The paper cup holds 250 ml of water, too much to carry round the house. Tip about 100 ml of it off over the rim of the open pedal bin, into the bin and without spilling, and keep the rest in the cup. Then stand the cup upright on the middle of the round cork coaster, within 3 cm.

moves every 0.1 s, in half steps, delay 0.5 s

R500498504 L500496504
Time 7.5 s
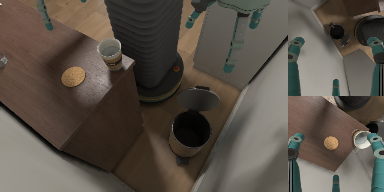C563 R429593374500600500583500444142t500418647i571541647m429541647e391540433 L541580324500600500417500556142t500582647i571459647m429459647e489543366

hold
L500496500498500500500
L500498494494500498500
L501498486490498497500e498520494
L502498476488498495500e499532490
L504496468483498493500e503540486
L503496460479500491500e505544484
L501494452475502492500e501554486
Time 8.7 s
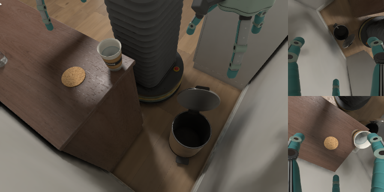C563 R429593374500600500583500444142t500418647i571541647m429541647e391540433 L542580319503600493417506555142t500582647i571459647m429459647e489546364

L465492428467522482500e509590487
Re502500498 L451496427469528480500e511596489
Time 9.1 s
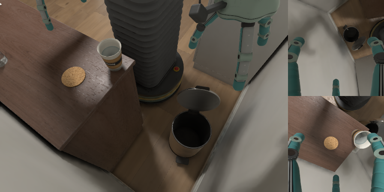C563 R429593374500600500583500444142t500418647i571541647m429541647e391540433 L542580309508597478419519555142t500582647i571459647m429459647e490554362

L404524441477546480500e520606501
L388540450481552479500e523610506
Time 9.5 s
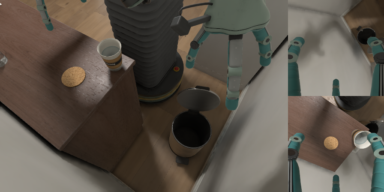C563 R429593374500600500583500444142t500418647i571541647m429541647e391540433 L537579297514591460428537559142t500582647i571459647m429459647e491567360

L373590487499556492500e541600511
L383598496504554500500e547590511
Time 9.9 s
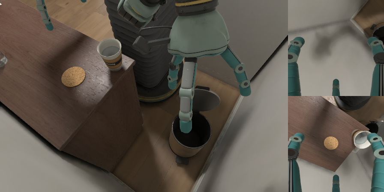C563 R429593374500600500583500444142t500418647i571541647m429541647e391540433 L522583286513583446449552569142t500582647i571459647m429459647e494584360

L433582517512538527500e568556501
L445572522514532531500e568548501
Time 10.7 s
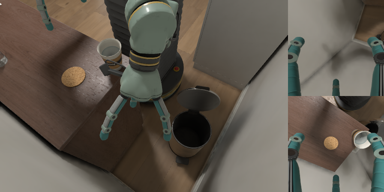C563 R429593374500600500583500444142t500418647i571541647m429541647e391540433 L490611285479585451486547587142t500582647i571459647m429459647e508610363

L486522535515512517500e534512502
L490516531513510513500e526510502
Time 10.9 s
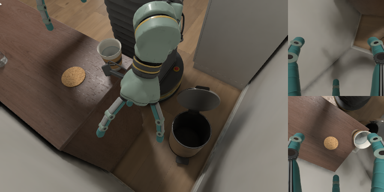C563 R429593374500600500583500444142t500418647i571541647m429541647e391540433 L487615288469585457488541590142t500582647i571459647m429459647e513613363

L494510524511508511500e518506501
L495504518e510502499
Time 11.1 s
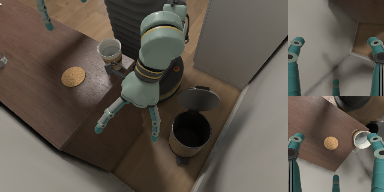C563 R429593374500600500583500444142t500418647i571541647m429541647e391539433 L484619291459584464490535593142t500582647i571459647m429459647e520617364

hold
hold
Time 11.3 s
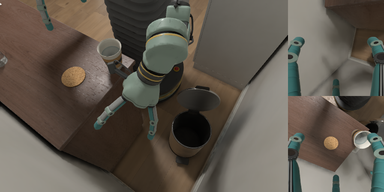C563 R429593374500600500583500444142t500418647i571541647m429541647e391540433 L483622294453583470492530595142t500582647i571459647m429459647e523618364

hold
hold
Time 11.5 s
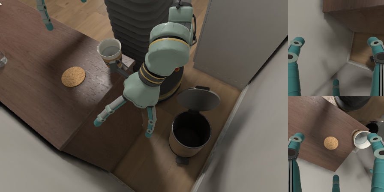C563 R429593374500600500583500444142t500418647i571541647m429541647e391540433 L482623295451583473493528596142t500582647i571459647m429459647e524619364

hold
hold
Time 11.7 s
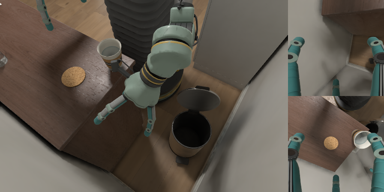C563 R429593374500600500583500444142t500418647i571541647m429541647e391540433 L482624297448582475494525597142t500582647i571459647m429459647e526619364

L500492506
L501492508
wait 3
R496496506 L500494506t500499500i499501500m501500500
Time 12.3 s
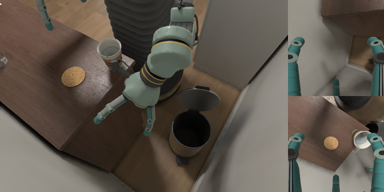C563 R429593374500600500583500444142t500418647i571541647m429541647e391540433 L481624297448582476494525597142t500582647i571459647m429459647e526619364

R487496515 L497492516502500500500t500491500i492505500m508505500
R474496528 L494490528t500488500i490506500m510506500e518502501
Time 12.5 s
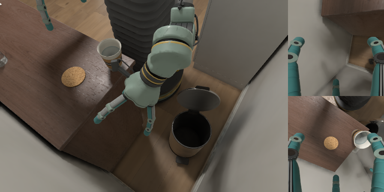C563 R429593374500600500583500444142t500418647i571541647m429541647e391540433 L482623297448582476494525597142t500582647i571459647m429459647e526619364

R455494549 L488488551504498496500t500489500i490505500m510506500e544502499
R437492569 L483486569504498494500t500492500i491505500m509505500e566496495
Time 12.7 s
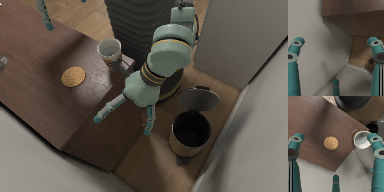C563 R429593374500600500583500444142t500418647i571541647m429541647e391540433 L482623297448582476494525597142t500582647i571459647m429459647e527619364

R418490586 L476484586507496489500t500494500i496502500m504502500
R407490599 L473484596511496485500t500495500i497502500m503502500
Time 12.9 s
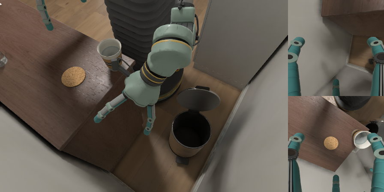C563 R429593374500600500583500444142t500418647i571541647m429541647e391540433 L482623297448582476494525597142t500581647i570460647m430459647e527619364

R401492605 L467484601513494481500t500502500i495503500m505503500e550456476
R399492607 L465486603515492479500t500491501i480512500m520512500e542440469
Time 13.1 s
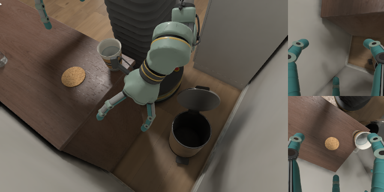C563 R427593376500600500583500444142t500418647i571541647m429541647e390539434 L481623299448582476494524597127t500572647i562464647m438464647e528620364

R399492605 L465490603516490475500t500499500i499501500m501500500e528428464
R401490605 L465494605518488473500i505497499
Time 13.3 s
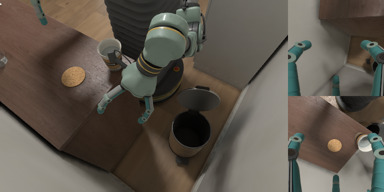C563 R420592382500600500583500444142t500418647i571541647m429541647e382539442 L479622306451584477494523597115t500566647i556467647m443467647e536620364

R407490599 L464496609520484471500t500503499e493406458
R416492590 L460498613520482469500e481394457
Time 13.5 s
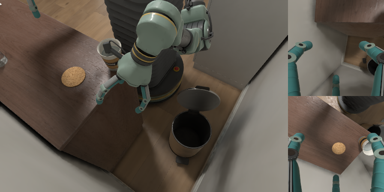C563 R415592388500600499583500444142t500418647i571541647m429541647e378539446 L478621312454586478494521597113t500564647i556468647m444468647e538619363

R433492571 L460500621522478468500i502499500e469380458
R451494552 L461504625520476469500e455380465
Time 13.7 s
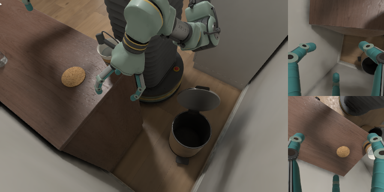C563 R407591396500600499583500444142t500418647i571541647m429541647e372539455 L475620320460589480493518598095t500561648i546474647m454474647e542614361

R472496530 L466506621518476473500m499500500e446388474
L472506610515478479500e449400482
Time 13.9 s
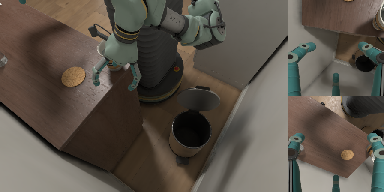C563 R397591406500600499583500444142t500418647i571541647m429541647e364539469 L471620330470594484490513599107t500563647i553470647m447469647e544605357

L478506594511482485500e451422489
L483504577509486489500e456438495
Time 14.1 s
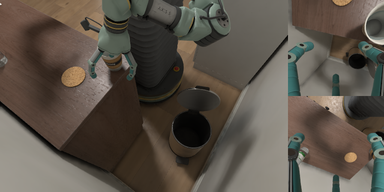C563 R390590413500600500583500444142t500418647i571541647m429541647e361540477 L468620339479597488485509598109t500563647i554469646m446469647e543596353

R502496502 L490502559505490492500e466454496
L493500543504492496500e476468500
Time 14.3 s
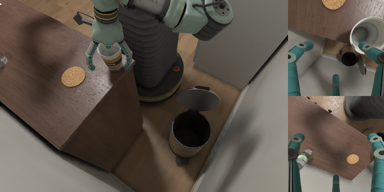C563 R388590415500600500583500444142t500418647i571541647m429541647e361540479 L466621347486599491480506598109t500563647i555468647m446469647e541591352

L498502526502496498500e488482499
Le492492501
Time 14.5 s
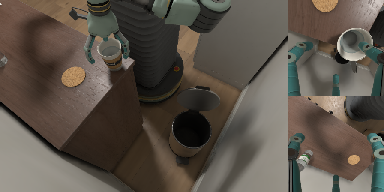C563 R387590416500600500583500444142t500418647i571541647m429541647e360540481 L464622356492599494475504597110t500563647i555468647m446469647e537582350

hold
hold
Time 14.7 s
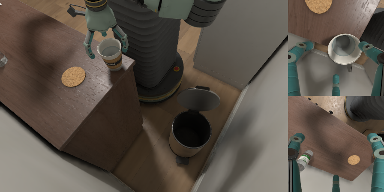C563 R387590416500600500583500444142t500418647i571541647m429541647e360540481 L462622362495600496471503596110t500563647i555468647m446469647e533576349

hold
hold
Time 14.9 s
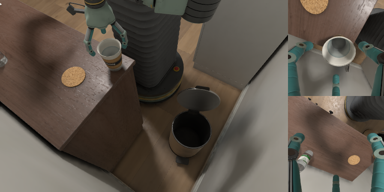C563 R387590417500600500583500444142t500418647i571541647m429541647e360540481 L461623365497600496469502595110t500563647i555468647m446469647e531572349

hold
hold
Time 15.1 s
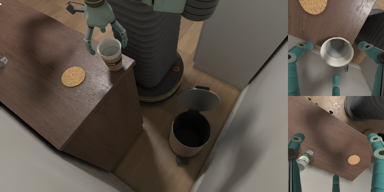C563 R387590417500600500583500444142t500418647i571541647m429541647e360540481 L461623366497600497469502595110t500563647i555468647m446469647e530572349

R504494504 L502498500
hold
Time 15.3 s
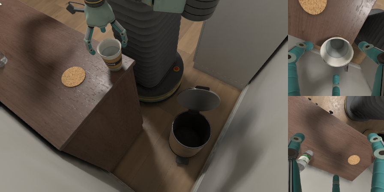C563 R387590416500600500583500444142t500418647i571541647m429541647e360540481 L461623366497600497469502595110t500563647i555468647m446469647e530571349

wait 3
L502514502t500498500i497501500m501501500e500508500
L504534502t500494500i493504500m506504500e504510500
